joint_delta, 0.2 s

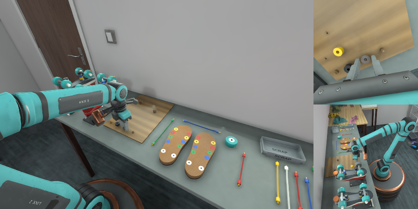R joints 8 -22 133 0 69 -163, 405 -45 831, 0 0 -100, -41 -91 0, 34. Camera -88 -463 1413, 74 33 -59, 37 -93 -5

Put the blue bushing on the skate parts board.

R493495470500536504500
